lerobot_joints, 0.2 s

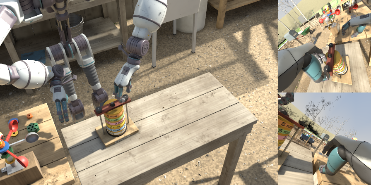R joints 99 46 -147 136 -13 -110 138, 501 -270 932, 56 -23 -79, 74 -30 61, 50, tips 21 23 153, 33 93 155, 9 93 154. L joints 130 29 -142 110 101 -10 5, 629 20 1034, 2 -1 -100, -45 89 -2, 47, tips 21 -24 153, 34 -92 154, 9 -91 155. Torso joints 547. Base. Camera 1568 -449 2088, -61 36 -71, 55 83 -5
{"right_j1.pos": 99.1, "right_j2.pos": 46.0, "right_j3.pos": -146.8, "right_j4.pos": 135.8, "right_j5.pos": -13.1, "right_j6.pos": -110.4, "right_j7.pos": 137.6, "right_grip.pos": 42, "right_thumb_x.pos": 21.0, "right_thumb_y.pos": 23.2, "right_thumb_z.pos": 152.9, "right_index_x.pos": 33.4, "right_index_y.pos": 93.3, "right_index_z.pos": 155.0, "right_middle_x.pos": 8.8, "right_middle_y.pos": 93.4, "right_middle_z.pos": 154.4, "left_j1.pos": 130.2, "left_j2.pos": 28.7, "left_j3.pos": -142.2, "left_j4.pos": 110.3, "left_j5.pos": 100.9, "left_j6.pos": -10.4, "left_j7.pos": 4.5, "left_grip.pos": 39, "left_thumb_x.pos": 21.0, "left_thumb_y.pos": -24.4, "left_thumb_z.pos": 153.1, "left_index_x.pos": 33.6, "left_index_y.pos": -91.6, "left_index_z.pos": 154.4, "left_middle_x.pos": 8.8, "left_middle_y.pos": -91.3, "left_middle_z.pos": 154.5, "t1.pos": 547.4, "forward.pos": 0.0, "left.pos": 0.0, "turn_left.pos": 0.0}

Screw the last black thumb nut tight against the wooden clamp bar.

{"right_j1.pos": 99.1, "right_j2.pos": 45.9, "right_j3.pos": -146.7, "right_j4.pos": 135.8, "right_j5.pos": -12.9, "right_j6.pos": -110.5, "right_j7.pos": 137.5, "right_grip.pos": 42, "right_thumb_x.pos": 21.1, "right_thumb_y.pos": 22.8, "right_thumb_z.pos": 153.7, "right_index_x.pos": 33.4, "right_index_y.pos": 93.2, "right_index_z.pos": 155.0, "right_middle_x.pos": 8.8, "right_middle_y.pos": 93.8, "right_middle_z.pos": 154.6, "left_j1.pos": 133.2, "left_j2.pos": 25.9, "left_j3.pos": -146.3, "left_j4.pos": 111.7, "left_j5.pos": 83.4, "left_j6.pos": -7.3, "left_j7.pos": 28.2, "left_grip.pos": 39, "left_thumb_x.pos": 21.4, "left_thumb_y.pos": -24.9, "left_thumb_z.pos": 153.1, "left_index_x.pos": 33.6, "left_index_y.pos": -91.2, "left_index_z.pos": 154.4, "left_middle_x.pos": 8.8, "left_middle_y.pos": -91.4, "left_middle_z.pos": 154.6, "t1.pos": 546.9, "forward.pos": -0.1, "left.pos": -0.2, "turn_left.pos": 0.0}
